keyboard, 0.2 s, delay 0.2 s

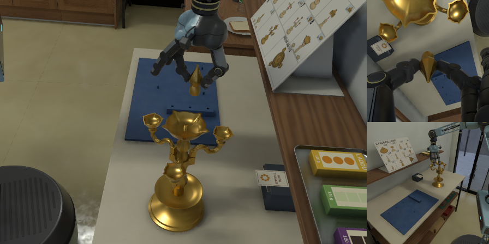R 75 531 795, 0 100 0, -88 0 48, 26, tips 0 -26 175, 30 100 175, 0 24 178, -30 100 175. Camera 906, 5 65 76, 100 -8 0

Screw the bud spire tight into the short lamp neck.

> a7 r16 s38 q5 x15
